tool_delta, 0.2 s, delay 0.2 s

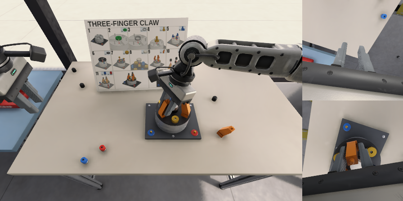R 47 385 269, -26 95 -15, -50 0 86, 27. L -314 296 223, 0 100 0, 16 0 -99, 26. Base. Head 0 52. Camera 494, 0 78 62, 100 0 0

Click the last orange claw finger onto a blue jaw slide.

R505500485500500500499 L500500500 B500500500
